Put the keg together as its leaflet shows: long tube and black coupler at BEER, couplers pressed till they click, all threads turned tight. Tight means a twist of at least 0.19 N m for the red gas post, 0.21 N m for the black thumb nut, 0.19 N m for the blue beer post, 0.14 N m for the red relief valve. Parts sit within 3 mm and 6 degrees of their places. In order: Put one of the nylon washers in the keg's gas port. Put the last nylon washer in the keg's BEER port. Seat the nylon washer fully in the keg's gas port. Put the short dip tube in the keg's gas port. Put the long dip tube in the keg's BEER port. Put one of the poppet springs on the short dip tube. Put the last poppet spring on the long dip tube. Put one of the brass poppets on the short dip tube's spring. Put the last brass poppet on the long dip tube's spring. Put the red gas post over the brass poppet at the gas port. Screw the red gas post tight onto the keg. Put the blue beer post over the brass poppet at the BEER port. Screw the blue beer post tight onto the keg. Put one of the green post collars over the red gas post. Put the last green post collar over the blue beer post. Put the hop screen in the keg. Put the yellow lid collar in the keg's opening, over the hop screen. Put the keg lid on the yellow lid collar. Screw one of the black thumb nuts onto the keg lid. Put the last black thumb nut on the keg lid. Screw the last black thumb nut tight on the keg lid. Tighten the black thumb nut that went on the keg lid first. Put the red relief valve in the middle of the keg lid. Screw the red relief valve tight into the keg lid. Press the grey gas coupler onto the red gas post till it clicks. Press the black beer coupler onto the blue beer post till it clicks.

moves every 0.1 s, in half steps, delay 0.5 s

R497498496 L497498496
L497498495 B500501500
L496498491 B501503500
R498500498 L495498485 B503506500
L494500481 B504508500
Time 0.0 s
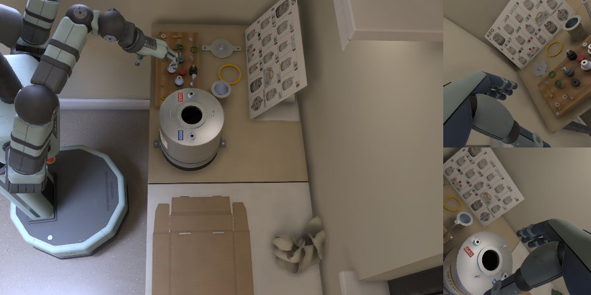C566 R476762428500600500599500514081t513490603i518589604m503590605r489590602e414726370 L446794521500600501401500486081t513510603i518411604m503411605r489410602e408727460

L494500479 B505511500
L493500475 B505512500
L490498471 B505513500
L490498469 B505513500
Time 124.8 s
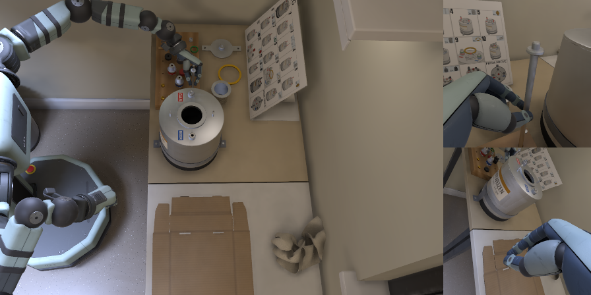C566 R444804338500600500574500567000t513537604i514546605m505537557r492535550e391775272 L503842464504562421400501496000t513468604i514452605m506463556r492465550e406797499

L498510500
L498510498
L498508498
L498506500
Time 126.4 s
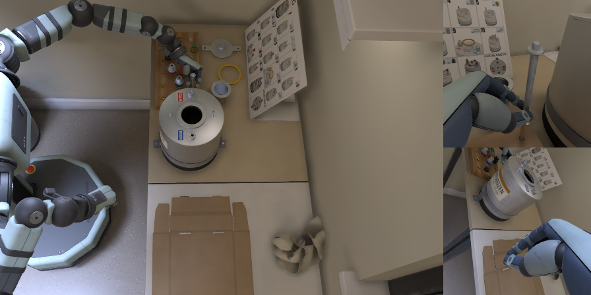C566 R444804338500600500574500567000t513537604i514546605m505537557r492535550e391775272 L503848464504562422400501496000t513468604i513452605m506463556r492465550e407801498

L496498501498498502500t500505500i500495500
L498498500500498502500t500508500i500493500m500500502r500501503
L497488505i499494500r500501504
L496476511r500501504
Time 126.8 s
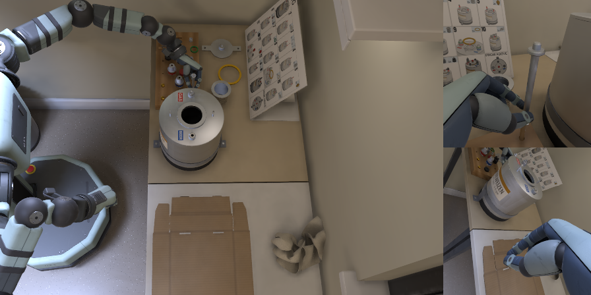C566 R444804338500600500574500567000t513537604i514546605m505537557r492535550e391775272 L503848464504562422400500495001t513470605i513451605m506463556r492465550e407801498

L496466519m500500502r500500503
L497458523
L498460521
L497468515m500500502
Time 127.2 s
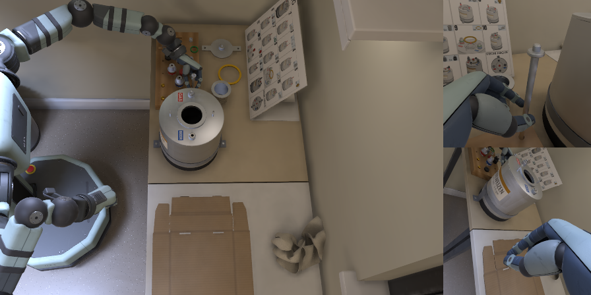C566 R444804338500600500574500567000t513537604i514546605m505537557r492535550e391775272 L503847464504562422400498494010t513476605i513444605m506463558r492466552e407800498

L498482509
hold
Lm499500501
hold
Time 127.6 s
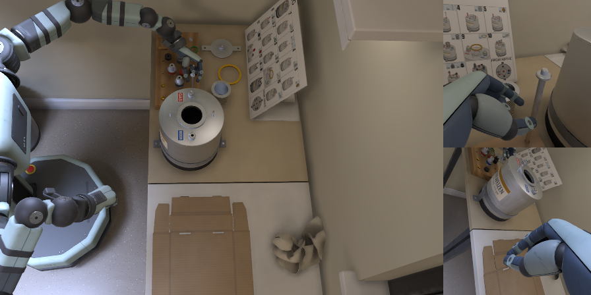C566 R444804338500600500574500567000t513537604i514546605m505537557r492535550e391775272 L503840468504562421400498494013t513478604i513443605m506463559r492466555e406797499

hold
L496476499m500501501
L496452499
L496434501
L496428501
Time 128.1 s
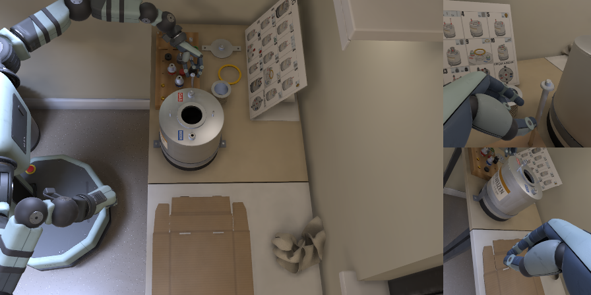C566 R444804338500600500574500567000t513537604i514546605m505537557r492535550e391775272 L503837470504562421400498494013t513478605i513443605m505463561r492466555e406794499

L498436500
L498454500
L498476500
hold
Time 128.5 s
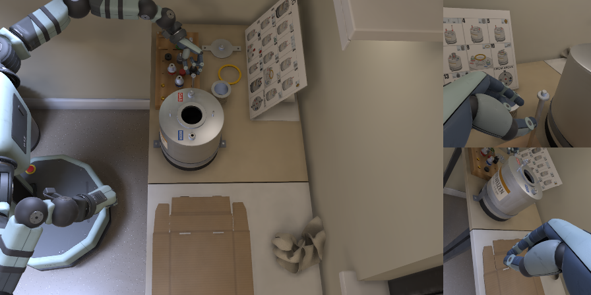C566 R444804338500600500574501567000t513537604i514546605m505537557r492535550e391775272 L503829470504562421400498494012t513478605i513443605m505464562r492466555e405790500

hold
L498498500502500500500 B501500500
B507498500
L498498498500500500500 B518495500
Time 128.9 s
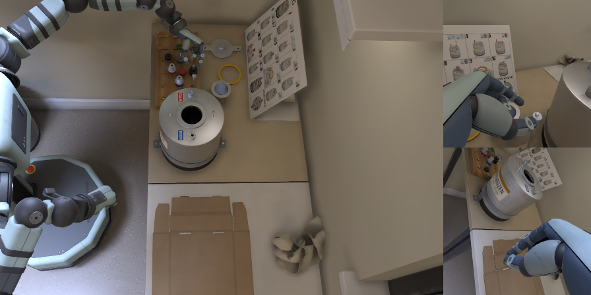C566 R444804338500600500574500567000t513537604i514546605m505537557r492535550e391775272 L503819470504562421400498494012t513478605i513443605m505464562r492466555e405784499

B530491500
B539489500
B546487500
B548487500
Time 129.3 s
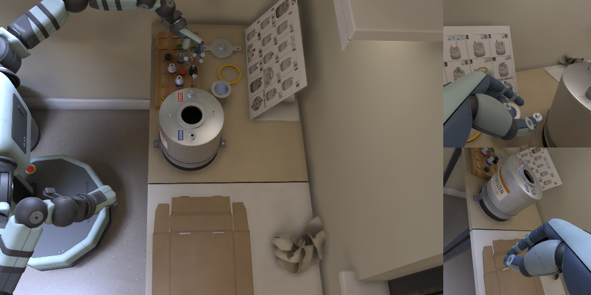C566 R444804338500600500574500567000t513537604i514546605m505537557r492535550e391775272 L503818470504562422400498494012t513478605i513443605m505464562r492466555e405784499

B547487500
B541488500
B533491500
B521494500
